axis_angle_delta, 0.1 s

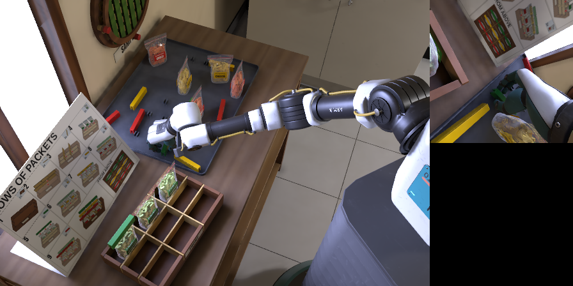R 380 -645 825, -19 -12 -98, 85 -52 -10, 23, tips 15 29 125, 23 67 125, 4 67 125, -10 40 66, -21 39 59. Base. Camera 623 180 2044, -27 -51 -82, -89 45 0

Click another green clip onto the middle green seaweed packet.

position: 0.0 0.0 0.0; gripper: 0.0; thumb: 0.3 1.7 -0.3; index: -0.1 -1.1 -0.3; middle: 0.0 -1.2 -0.5; little: 0.0 0.0 0.0
base: 0.0 0.0 0.0
